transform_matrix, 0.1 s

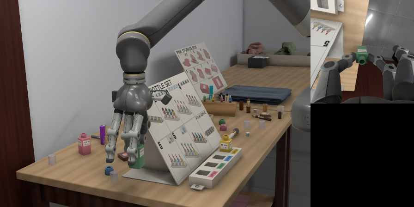R 524 398 145, 1 3 -100, -12 99 3, 27, tips 0 -27 175, 30 94 176, 0 23 178, -30 95 176. Base. Camera -77 1381 543, 47 -85 -24, -88 -47 -3
matrix: -0.993 -0.116 0.007 0.524 -0.116 0.993 0.033 0.398 -0.011 0.032 -0.999 0.145; gripper: 0.027; thumb: 0.000 -0.027 0.175; index: 0.030 0.094 0.176; middle: 0.000 0.023 0.178; ring: -0.030 0.095 0.176
base: 0.000 0.000 0.000

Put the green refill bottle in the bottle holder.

matrix: -0.995 -0.099 -0.001 0.486 -0.099 0.995 0.023 0.369 -0.002 0.023 -1.000 0.148; gripper: 0.012; thumb: 0.000 0.000 0.163; index: 0.030 0.095 0.176; middle: 0.000 -0.019 0.157
